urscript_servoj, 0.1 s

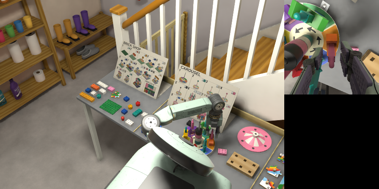R joints -67 111 81 107 68 91 -66, 683 77 120, 1 -1 -100, 41 -91 1, 36. Torso joints 570. Base. Camera -407 -286 1448, 59 45 -67, 56 -82 -6
servoj([-1.1633, 1.9313, 1.4213, 1.8591, 1.1850, 1.5934, -1.1565])
rq_move(179)
set_torso([0.570])
set_base([0.000, 0.000, 0.0000])

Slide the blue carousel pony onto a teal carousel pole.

servoj([-1.1536, 1.9931, 1.3462, 1.7739, 1.1031, 1.6805, -1.1761])
rq_move(167)
